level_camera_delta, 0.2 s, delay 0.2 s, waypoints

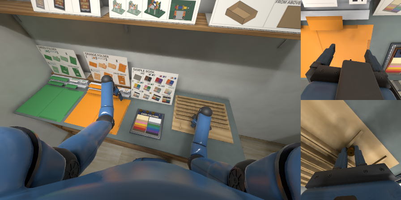R 364 807 323, 0 100 0, -78 0 -62, 25. L -305 721 549, 1 100 8, 91 2 -41, 94. Base. Camera 833, 0 81 58, 100 0 0

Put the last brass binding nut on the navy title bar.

R490460500500464500487 L501500500500499500500 B500500500
